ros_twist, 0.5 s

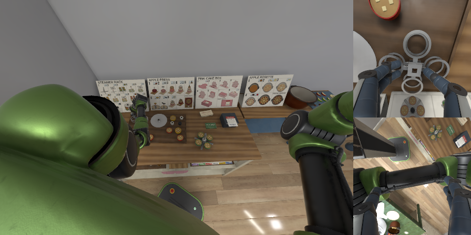R 274 -201 1500, 0 0 -100, 100 0 0, 126, tips 0 -75 146, 12 74 147, -12 74 147. L 432 658 852, 0 0 -100, -52 85 0, 46, tips 0 32 145, 12 -31 147, -12 -31 147. Base. Head 33 54. Camera 97 43 1705, 49 32 -81, 54 -84 0

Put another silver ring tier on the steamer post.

right_twist: {linear: {x: 0.000, y: -0.001, z: 0.000}, angular: {x: 0.00, y: 0.00, z: 0.00}}
right_gripper: {position: 0.126}
right_thumb: {thumb_x: 0.000, thumb_y: 0.000, thumb_z: 0.000}
right_index: {index_x: 0.000, index_y: 0.000, index_z: 0.000}
right_middle: {middle_x: 0.000, middle_y: 0.000, middle_z: 0.000}
left_twist: {linear: {x: 0.044, y: -0.201, z: 0.066}, angular: {x: -0.01, y: -0.01, z: -0.30}}
left_gripper: {position: 0.031}
left_thumb: {thumb_x: 0.000, thumb_y: 0.000, thumb_z: 0.000}
left_index: {index_x: 0.000, index_y: 0.000, index_z: 0.000}
left_middle: {middle_x: 0.000, middle_y: 0.000, middle_z: 0.000}
cmd_vel: {linear: {x: 0.000, y: 0.000}, angular: {z: 0.000}}
head: {pan: 0.00, tilt: 0.00}
